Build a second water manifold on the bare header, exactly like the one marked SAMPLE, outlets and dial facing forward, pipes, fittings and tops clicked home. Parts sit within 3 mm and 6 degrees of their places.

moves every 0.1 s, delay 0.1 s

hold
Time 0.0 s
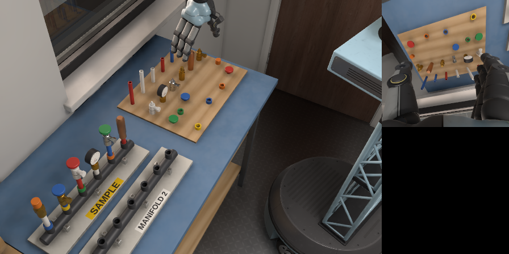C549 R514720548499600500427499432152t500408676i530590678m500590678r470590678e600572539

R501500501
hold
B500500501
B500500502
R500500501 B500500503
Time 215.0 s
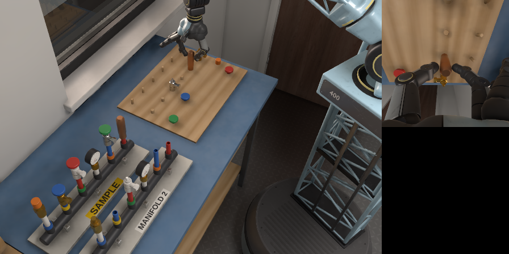C549 R509764586495600502412495547028t500473676i530625657m500525678r470624657e550605520

R500494500t500504500m500496500
R500488500t500504499i500499501m500494498
R501484500t500515494i500494505m500477490r500497503
R500483500t500525489i500493506m500462481r500493506
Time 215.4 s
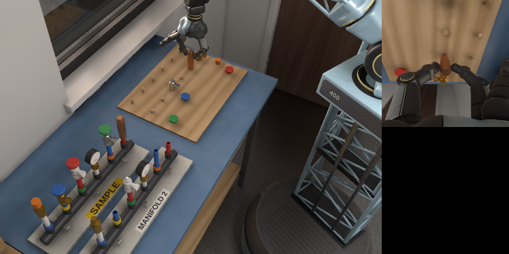C549 R509761586495600502412495547024t500476676i530625657m500523678r470624657e551602519

R500485500t500528487i500493506m500458478r500491508
R500489499t500528487i500492506r500492506e499495493
Ri500492506r500492506e498498494
Ri500492506r500493505
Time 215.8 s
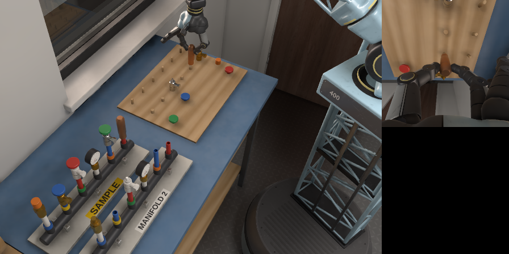C549 R509756585495600502412495547020t500477675i530615665m500521677r470613667e551600517

Ri500492505
Ri500492505
R500497499i500492505r500501499
R499490497i500492505
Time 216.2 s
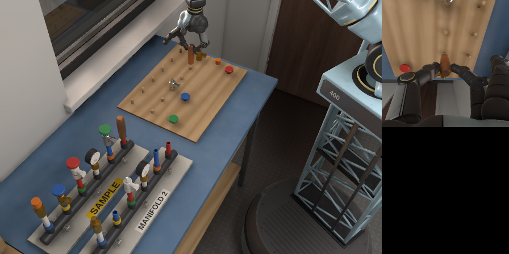C549 R509756585495600502412495547020t500477675i530606671m500521677r470606671e551599517

R499483493500501500500
R498479481
R496479470500501499500
R493481459500502499500
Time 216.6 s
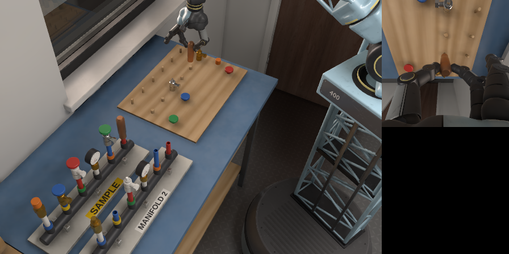C549 R508748580495600502413495548020t500477675i530599675m500521677r470603673e553592509

R493486452500502500500
R493490448500502500500
R492491448
R491491447500502499500
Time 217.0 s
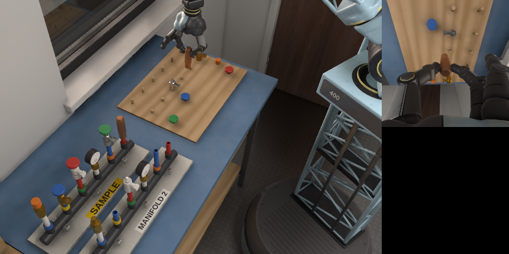C549 R506743559495600503414494551020t500477675i530599675m500521677r470603674e554584494

R492492447
R492492447499502499500
R492492448499502499500
R491491448500502500500
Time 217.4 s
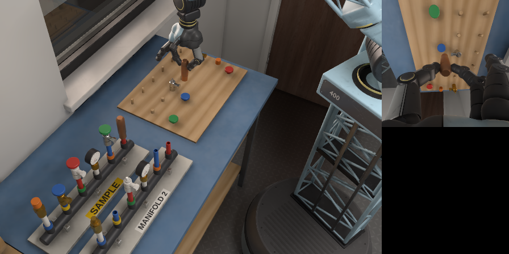C549 R502739536496600503416495553020t500477675i530599675m500521677r470603674e555579478

R492491448500502500500
R492491448499502500500
R492492448499502499500e506494462
R492492448500502499500e506496460
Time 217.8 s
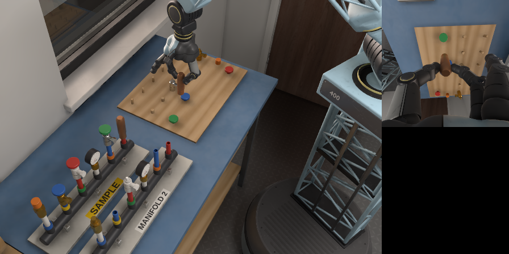C549 R499735513496600503417495556020t500477675i530599675m500521677r470603674e558576462

R492492447500502500500e508496463
R492492448500502500500
R492492448
R491492448500502500500
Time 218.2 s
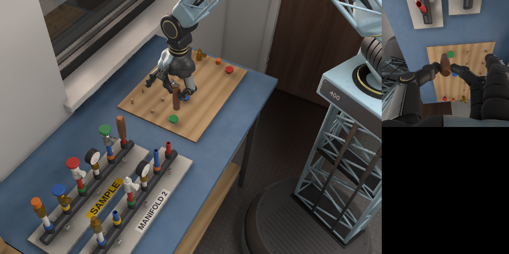C549 R495732490496600503419495559020t500477675i530599675m500521677r470603674e562574446

R492492450
R493493454499501500500
R494494459499502499500
R494498466
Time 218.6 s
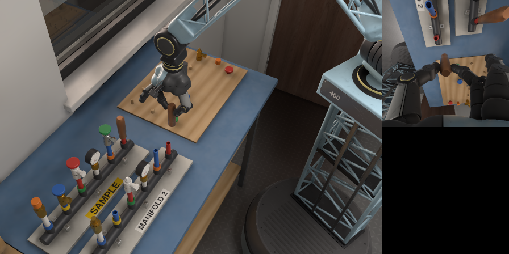C549 R492729469496600503421495561020t500477675i530599675m500521677r470603674e567574434

R495503472500501500500
R497507481
R498509489
R499507496
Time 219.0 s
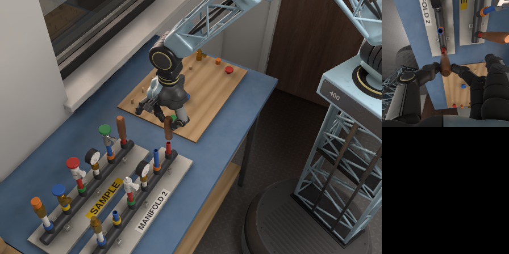C549 R491731458497600503422496562020t500477675i530599675m500521677r470603674e566576428

hold
hold
R501499500
hold
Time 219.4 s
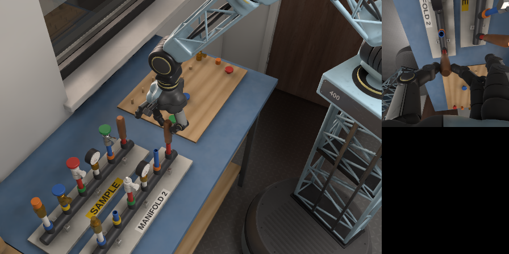C549 R491732457497600503422496562020t500477675i530599675m500521677r470603674e566576429

R500502500
R500505500
R500506500
R500505500
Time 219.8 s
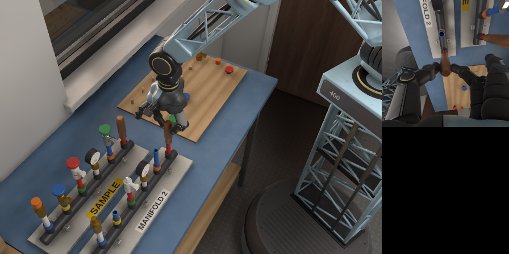C549 R491733457497600503422496562020t500477675i530599675m500521677r470603674e565577429

R500506500
R500507500
R500508500
R500509500
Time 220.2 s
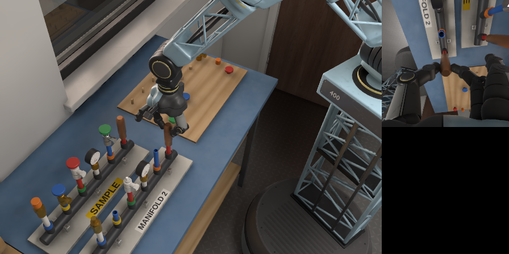C549 R490736457497600503422496562020t500477675i530599675m500521677r470603674e563579429

R501508500
R500507500
R500507500
R500507500
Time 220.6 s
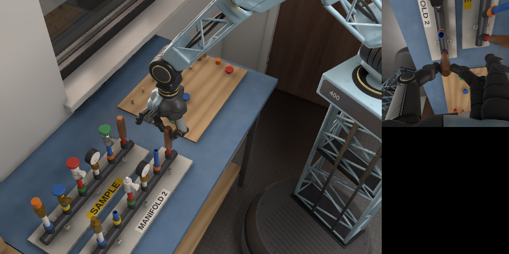C549 R490740457497600503422496562020t500477675i530599675m500521677r470603674e561581429

R501510500
R501512500
R501512500
hold
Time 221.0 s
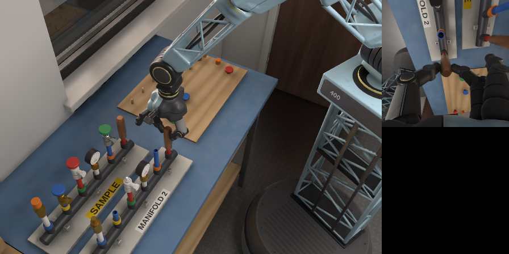C549 R491741457496600503422495562020t500478674i530599675m500522676r470603674e561581429

hold
R500505500
R500499500
R501497500
R501496500
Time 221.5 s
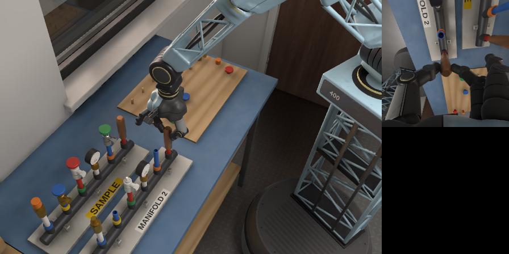C549 R491740457497600503422496562020t500478675i530599675m500521677r470603674e562581429

hold
R500496500
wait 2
R501498500t500515494m500478491r500503498
R501500500t500501500m500499500r500501500
Rt500499500m500501500
R500500500
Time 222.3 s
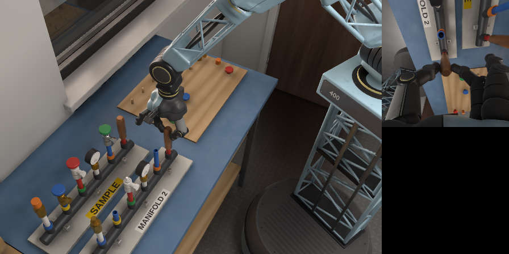C549 R491740457497600503422496562023t500476675i530599675m500523677r470603674e562580429

Rt500499500
R500499500t500499500i500502499m500500499
R501491500t500495500i500505497m500504500r500503498
R501482502t500489500i500514492m500510500r500512492e510491498
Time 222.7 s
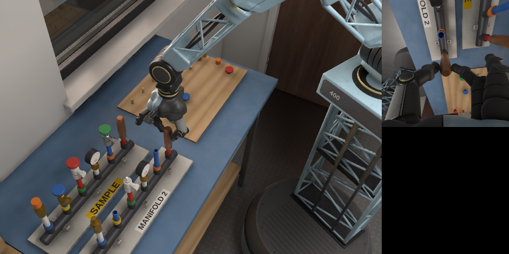C549 R491739457497600503422496562026t500475675i530600675m500524677r470603673e562580429

R502474508t500487500i500514491m500513501r500513491e513486501
R504474516t500487501i500512491m500513501r500511492e513485508
R507486532500499500500t500490500i500506495r500507495e505489518
R511499546500498500500t500494500i500508494e496495527
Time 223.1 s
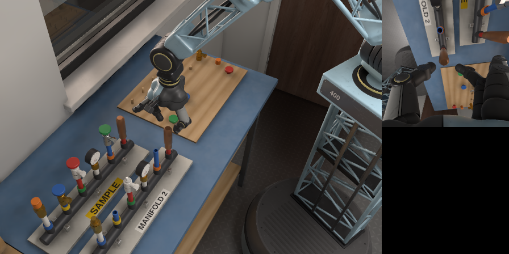C549 R492729462496600503421495562052t500462676i530611668m500538678r470615666e567574433

R511506553r500505496
R511509553500498500500i500513489r500507494
R512509551i500509492
R512509552500498500500i500505496
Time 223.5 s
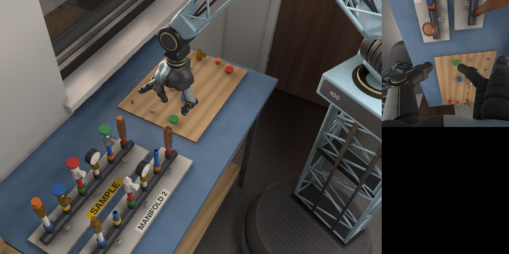C549 R496732485496600502420495559059t500458676i530620661m500540678r470622660e563573447

R512509552i500504496r500502498
R512509552500499500500
R512509552500498500500i500502498
R512509552r500502498
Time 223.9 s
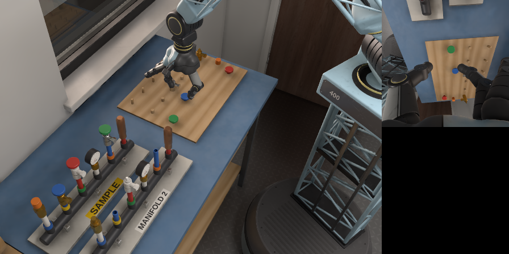C549 R501736508496600502418496557059t500457676i530624657m500540678r470623659e559575464

R512508552501499500500
R511509552501498500500
R511509551
R512509552500499501500e496509536
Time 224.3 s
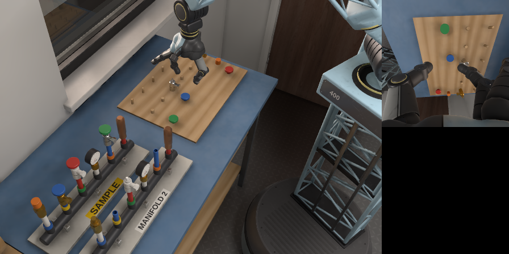C549 R506740531497600503416496555059t500457676i530625657m500540678r470623659e556579480

R512508552500498501500
R512509552
R512509552500499500500
R512509552500498500500
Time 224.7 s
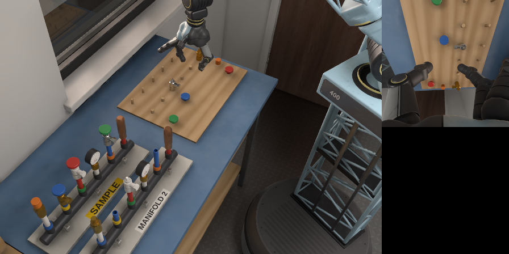C549 R511744554496600502415496553059t500457676i530625657m500540678r470623659e555584496

R512508552
R512509551501499501500
R511509551501498501500
R511510550
